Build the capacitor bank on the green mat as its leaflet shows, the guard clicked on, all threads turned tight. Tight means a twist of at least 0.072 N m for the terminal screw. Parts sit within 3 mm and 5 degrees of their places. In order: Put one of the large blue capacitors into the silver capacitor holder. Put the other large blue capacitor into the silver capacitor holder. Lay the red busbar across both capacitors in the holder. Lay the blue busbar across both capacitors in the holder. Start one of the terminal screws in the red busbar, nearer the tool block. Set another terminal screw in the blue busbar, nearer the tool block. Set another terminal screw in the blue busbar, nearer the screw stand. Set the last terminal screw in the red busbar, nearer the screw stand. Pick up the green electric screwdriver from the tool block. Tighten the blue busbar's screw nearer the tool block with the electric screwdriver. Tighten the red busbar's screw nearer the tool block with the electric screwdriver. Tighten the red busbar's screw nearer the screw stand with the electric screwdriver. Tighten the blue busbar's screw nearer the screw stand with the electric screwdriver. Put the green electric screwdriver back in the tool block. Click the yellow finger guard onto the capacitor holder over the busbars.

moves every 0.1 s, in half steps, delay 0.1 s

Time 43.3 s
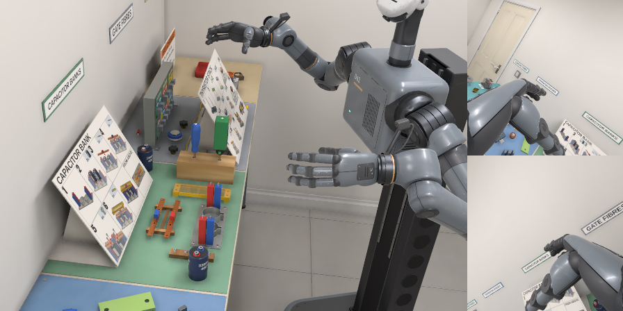C531 R500644649454514412413474542096t517487622i529606624m506607625r482607621e596701726 L546648495423524560564519574096t517513622i529394624m506393625r482393621e663699506

R500458500e500458500 L500458500e500458500
R500458500e500460500 L500458500e500458500
R500458500e500460500 L500458500e500458500
R500460500e503460500 L500460500e502460501
R500470500e508462499 L500470500e503464507
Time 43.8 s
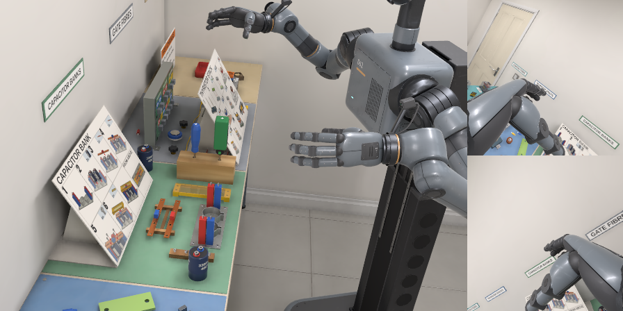C531 R500633649454514412413474542096t517487622i529606624m506607625r482607621e596690726 L545636495423524560564520574096t517513622i529394624m506393625r482393621e663687506

R501480498e511472498 L500480500e503474507
R502492501
hold
L500498500
hold
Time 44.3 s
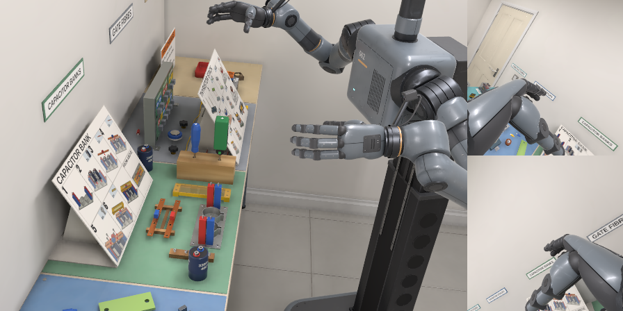C531 R500630650454514412413475542096t517487622i529606624m506607625r482607621e598684726 L546633495423524560564519574096t517513622i529394624m506393625r482393621e663682507

hold
B501500500
B510500501
B525500503
B539500506
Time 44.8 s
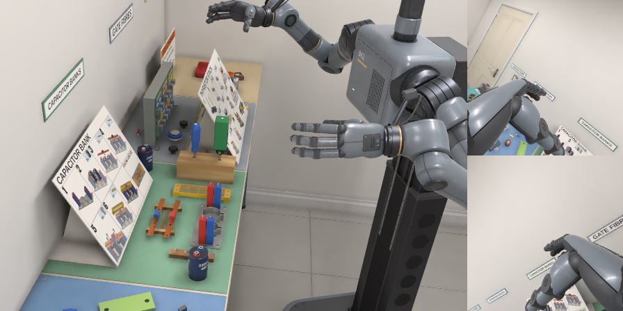C531 R499629649454513412413474542096t517487622i529606624m506607625r482607621e597684726 L545632495423523560564520574096t517513622i529394624m506393625r482393621e662682507

B546500508
B544500508
R497500498 B534500506
B518500503
L523492506
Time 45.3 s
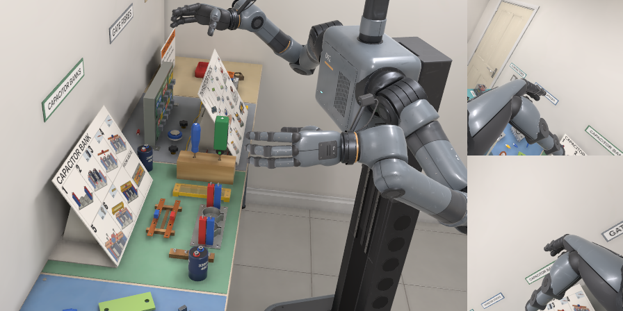C531 R474630640456514411412475540096t517487622i529606623m506607625r482607621e573684720 L522634487422524558562519576096t517513622i529394623m506393625r482393621e643682502

hold
hold
hold
hold
hold
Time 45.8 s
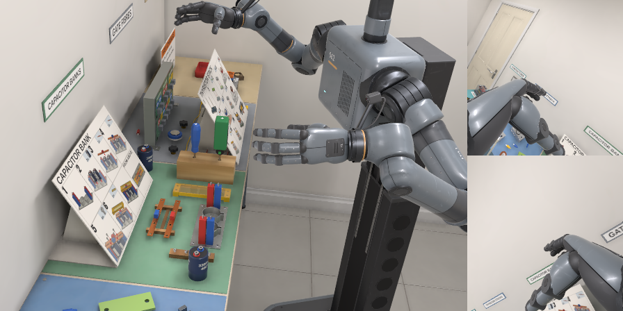C531 R477629641456513411412474540096t517487622i529606623m506607625r482607621e572684719 L526632488422524558562520576096t517513622i529394623m506393625r482393621e643682502

hold
hold
hold
R500500497498498499500
R503496490492494497500
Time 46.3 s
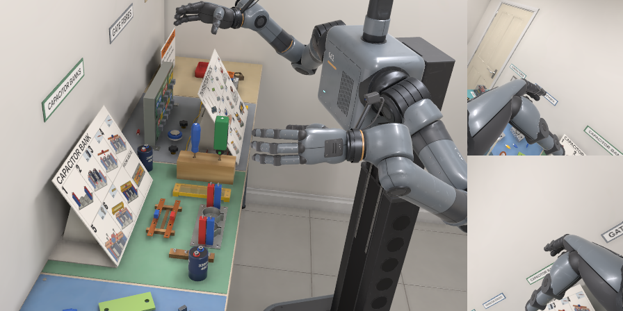C531 R477629641456513411412474540096t517487622i529606623m506607625r482607621e572684719 L526632488422523558562520576096t517513622i529394623m506393625r482393621e642682502

R510490483483490496500
R519484479477486494500e497504498
R527476475470480491500e497500500
R531470473463476486500e495502497
R532464471457472484500e493506493
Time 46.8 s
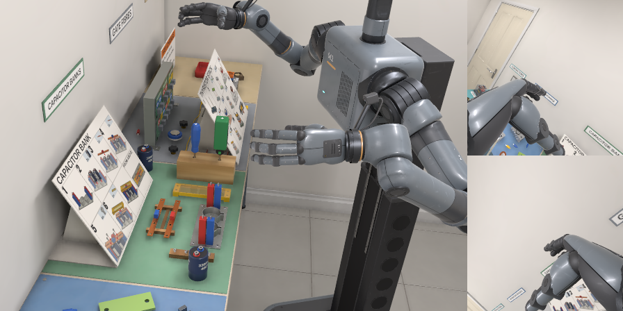C531 R482624635469497405406488532096t517487622i529606623m506607625r482607621e571685719 L525632487422524558562520576096t517513622i529394623m506393625r482393621e642682502

R534460473449468481500e491508491
R537452479443464477500e490510493
R536446487438460471500e489510492
R531444498431458466500e488512489
R523442509427456461500e488514486
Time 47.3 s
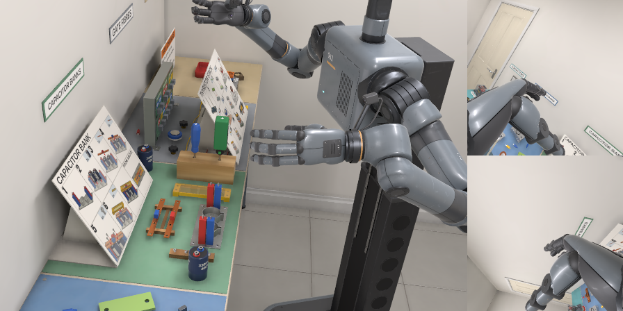C531 R491612630491457410401515502096t517487622i529606623m506607625r482607621e569687717 L525633487422524558562519576096t517513622i529394623m506393625r482393621e642682502

R512446521424454456500e486514485
R498454528423454450500e486514485
R482464536420452443500e484516484
R466478537419450438500e484516484
R450498536419448431500
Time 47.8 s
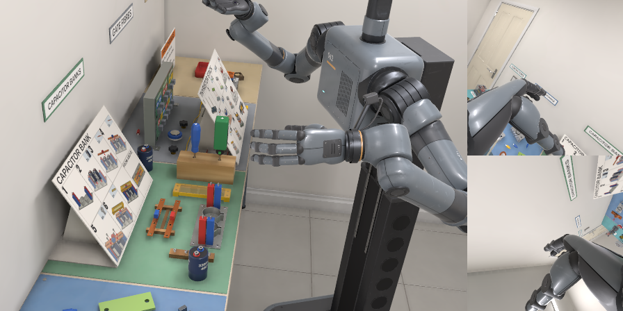C531 R493597637489410458426536442096t517487622i529606623m506607625r482607621e565690713 L525633487422524558562519576096t517513622i529394623m506393625r482393621e642682502

R435520530420450426500
R424540517422450420500
R421562498425450415500e483510486
R425582479429450413500e486512482
R435602457436450411500e487510484
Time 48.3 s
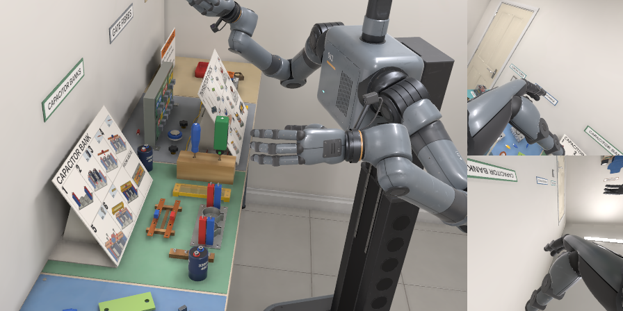C531 R470607644426433508490500401096t517487622i529606623m506607625r482607621e560693709 L525632488422524558562519576096t517513622i529394623m506393625r482393621e642682502

R448614439441450407500e486508485
R466624420445452405500e483508486
R487626408452454405500e483506486
R504632405462458402500e484506484
R519640411473466400500e485510480 L500500500
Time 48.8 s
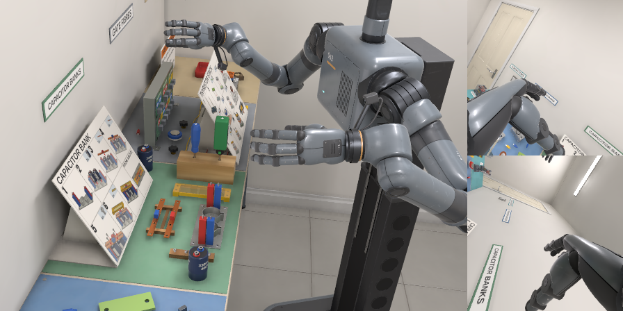C531 R460642623403515482508447416096t517487622i529606623m506607625r482607621e557697704 L525633487422524558562519576096t517513622i529394623m506393625r482393621e642682502

R524648429486476402500e487514476
R524638456500486414500e490516473
R522620479509492428500e492516473
R523604492514494439500e494516471
R527588497516494450500e494514474
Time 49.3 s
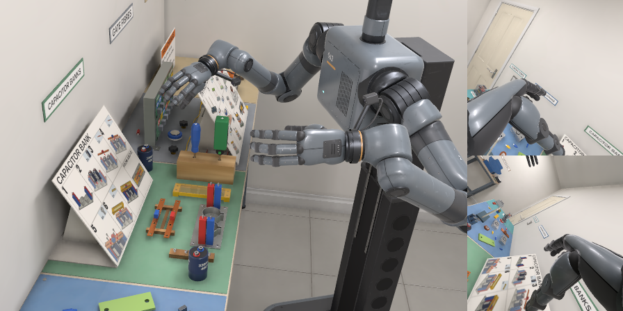C531 R467678608441574467478446419096t517487622i529606623m506607625r482607621e554701696 L525633487422524558562519576096t517513622i529394623m506393625r482393621e642682502

R531574498517494456500e496512475
R533562499513494460500e495510477
R533550499511492466500e497508480
R530540499511492471500e495508482
R524530500509494477500e496506485
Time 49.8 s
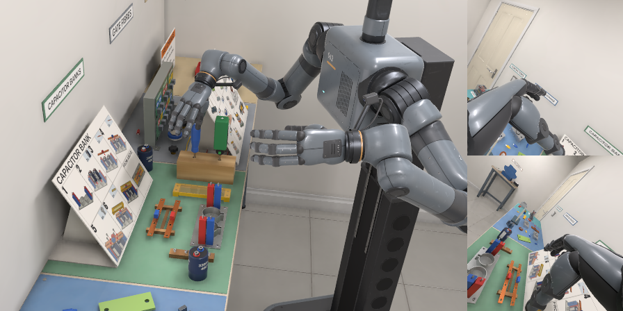C531 R477700608481595476466471411096t517487622i529606623m506607625r482607621e553704690 L525633487422524558562519576096t517513622i529394623m506393625r482393621e642682502

R519522501507496483500e498504489
R514514500505496489500e497502493
R509506501
hold
R500500500
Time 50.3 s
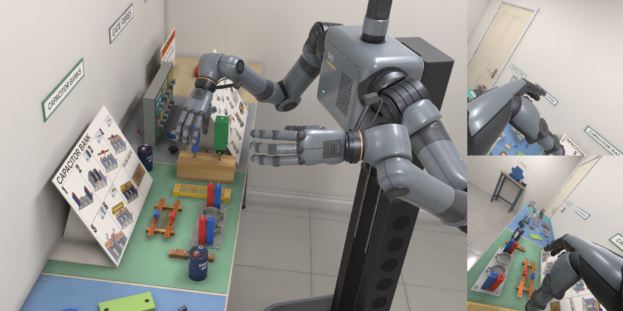C531 R482704608492598480466479408096t517487622i529606623m506607625r482607621e553705687 L525633487422524558562519576096t517513622i529394623m506393625r482393621e642682502

hold
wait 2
L499500502503500502500
L496498502511500505500
L492494501520500507500
L489494502530498509500
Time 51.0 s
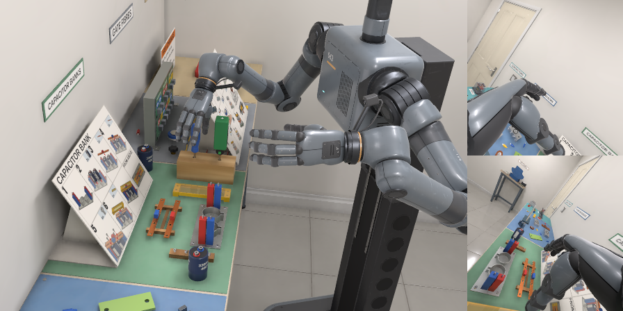C531 R482704608492598480466479408096t517487622i529606623m506607625r482607621e553705687 L525632488421518559562517577096t517513622i529394623m506393625r482393621e642683503

L486492500541498514500
L484490498551500519500
L484490498558500522500e490524515
L482490497569502524500e488524516
L482490495579504527500
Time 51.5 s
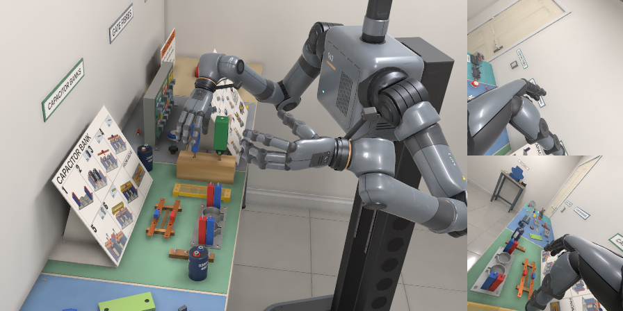C531 R482705608492598480466479408096t517487622i529606623m506607625r482607621e553705687 L520628487422478558561490579096t517513622i529394623m506393625r482393621e639688505

L481494492587506530500
L484500488593510531500
L483506486601512534500
L482514485607516536500
L483524486610518539500
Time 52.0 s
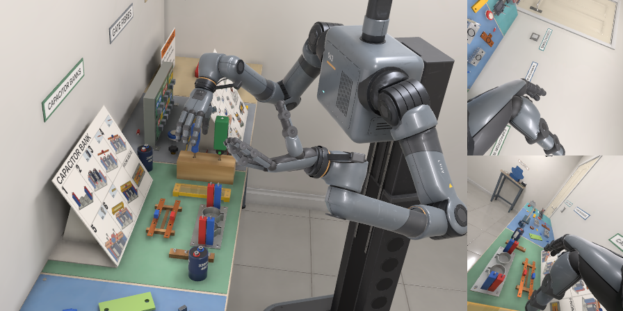C531 R482704608492598481466479408096t517487622i529606623m506607625r482607621e553705687 L516625483442421517576454545096t517513622i529394623m506393625r482393621e634696511

L481536489613520541500e461540541
L478548497616524543500e459540544
L473558508617524546500e461534541
L470566518619526547500e462528539
L468574529617526546500e463524538
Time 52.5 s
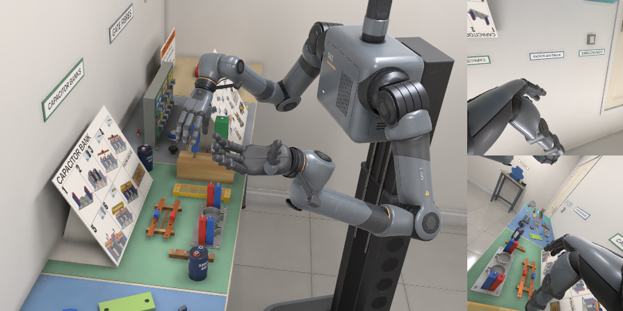C531 R482704608492598481466479408096t517487622i529606623m506607625r482607621e553705687 L511638479471429436596478481096t517513622i529394623m506393625r482393621e623707522

L462580539616524543500e465520536
L459588552615520542500e464516533
L456594559611518537500e468514531
L455600564608514530500e473510528
L459606569603510524500e478506521
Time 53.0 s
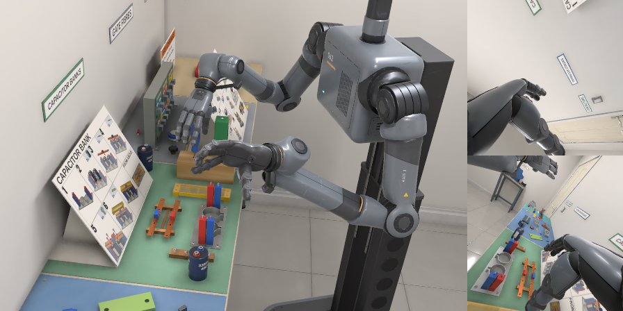C531 R482705608492598481466479408096t517487622i529606623m506607625r482607621e553705687 L501661489468501405587540472096t517513622i529394623m506393625r482393621e613712532

L461612573598506518500e482506514
L468610570588500511500e486504510
L476608569581496503500e490502507
L484602564570494498500e494500505
L491594557561492497500e496500502
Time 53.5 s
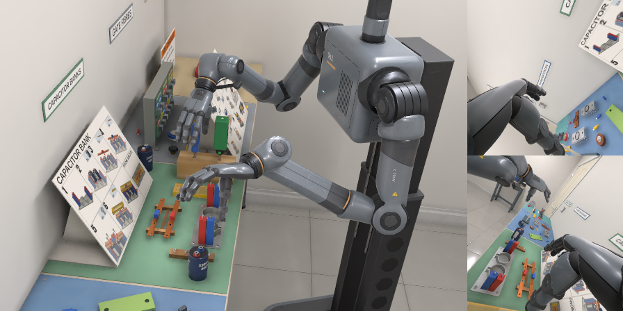C531 R482704608492598480466479408096t517487622i529606623m506607625r482607621e553705687 L490696511461573444579558520096t517513622i529394623m506393625r482393621e608714536

L497584552553490494500e496500499
L502572546543490491500e496502499
L505556535533490491500e497500500
L503542527523492495500e498500499
L503528517515494496500
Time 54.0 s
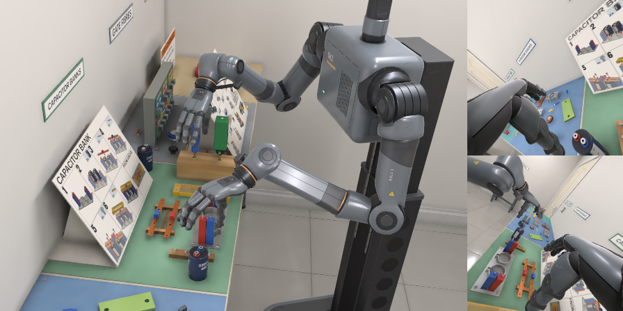C531 R482704608492598480466479408096t517487622i529606623m506607625r482607621e553705687 L490715524468591474579541547096t517513622i529394623m506393625r482393621e607714537

L503514510510498497500
hold
L500500500500500500500
Le500498493
hold
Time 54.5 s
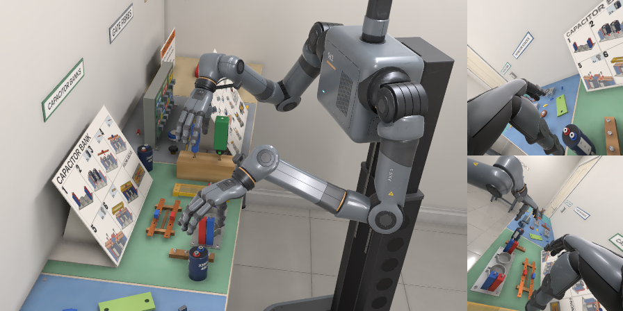C531 R482704608492598480466479408096t517487622i529606623m506607625r482607621e553705687 L490719527471594481578535552096t517513622i529394623m506393625r482393621e607714538

hold
Lr500505501
Lr502527499
Lr505559479
Lr504560453
Lr502537449
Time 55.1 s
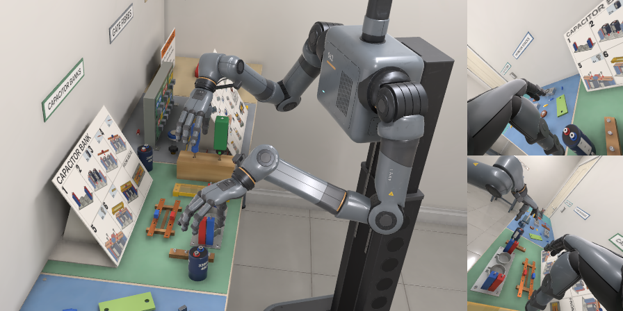C531 R482704608492598480466479408096t517487622i529606623m506607625r482607621e553705687 L490719527471594480578535552096t517513622i529394623m506393625r485423619e607714537

hold
Lr500501487
Lr500500496
L500510500t500496501i500504501m500504500r500500498
L497538500t500490502i499509501m500510500
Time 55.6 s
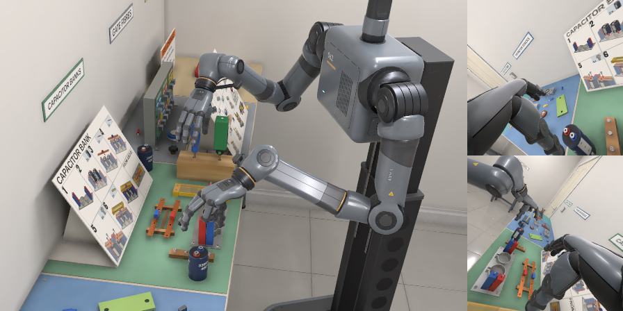C531 R482704608492598480466479408096t517487622i529606623m506607625r482607621e553705687 L490719527471594480578535552096t517513622i529394623m506393625r487460568e607714537

L496566499502500501500t500489502i499511501m500512500
L496584499t500489501i499512500m500512500
L496582499502500501500t500491500i499507500m500507500
L497568500t500491501r500500499
L499550502t500501500r500500499
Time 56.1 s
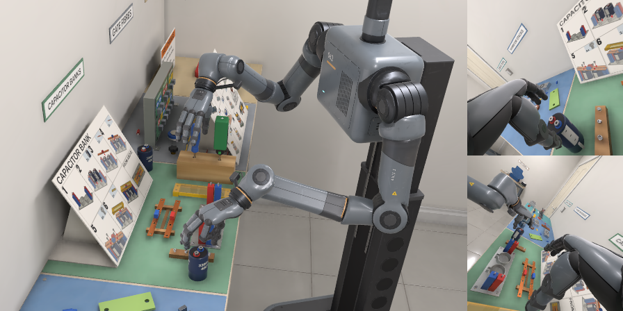C531 R482704608492598480466479408096t517487622i529606623m506607625r482607621e553705687 L489734527471594481578535552076t517500624i528408625m506407625r487460567e611714539

L500540500t500498500i500503500m500505500r500501500
L500530500t500488499i500507500m500507499r500500499
L500514500t500503499i500501500m500501500r500500501
Lt500501499i500501500m500501500
Lt500504500i500499500r500500501
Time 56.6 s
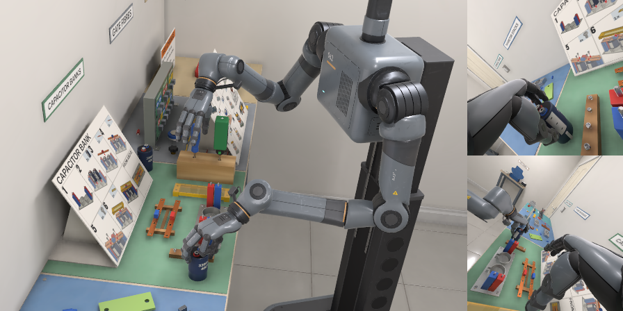C531 R482704608492598480466479408096t517487622i529606623m506607625r482607621e553705687 L488745527470594481578535552059t517490624i527414625m506414624r487460566e611714540

Lt500499500
Lt500496500i500504500m500504500
Lt500495500i500505500m500505500
Lm500505500
Lt500496500i500505500m500505500
Lt500496500i500505500m500505500
Lt500496500i500505500m500505500
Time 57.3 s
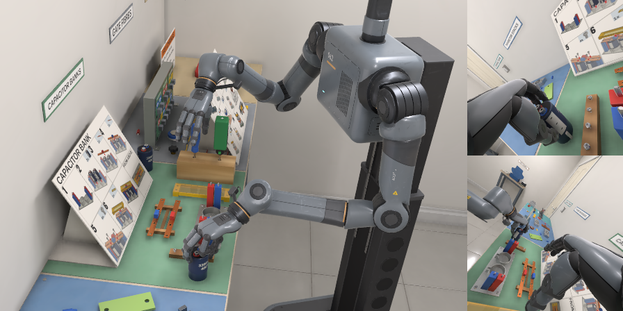C531 R482704608492598480466479408096t517487622i529606623m506607625r482607621e553705687 L488745527470594482578535552053t517489624i527419625m506419624r487460567e611714540

Lt500496500i500500499m500499500
Lt500497500i500501500m500501500
Lt500487499i500506500m500506499r500500498
Lt501478496i499512499m500512497r500500497
L502492501t502475495i499514498m500513497e500498490
L501468506500504500500t502474494i499516497m500515496r500500497
L502440514500512500500t502474494r500500497
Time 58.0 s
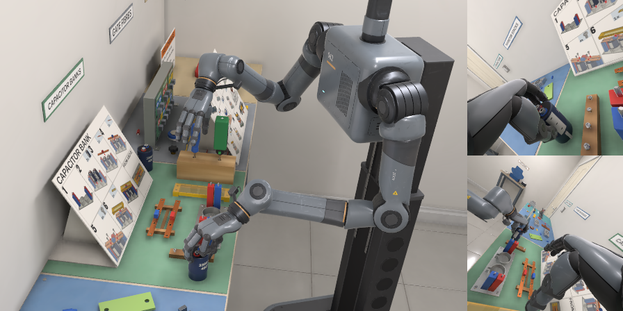C531 R482704608492598480466479408096t517487622i529606623m506607625r482607621e553705687 L488745527470594482578535552046t517485624i526422625m506422624r487460565e612714539

L506418526500524500500t502473494r500500497
L508408537500532500500m500513497r500500497
L507408542500536500500e498488454
L507416549501540498500t503472494i499513498r500500497e493486448
L508426562501548498500e491482447
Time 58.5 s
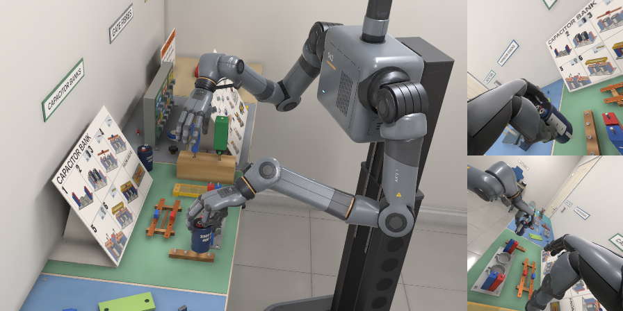C531 R482704608492598480466479408096t517487622i529606623m506607625r482607621e553705687 L490724535467594489588535533045t516486624i526424624m506423624r487460560e613712531

L510442573500554500500e490478444
L513462582500556500500r500499499e489476443
L512482587500558500500
L510500586502560501500
L509522577503558500500r500499499
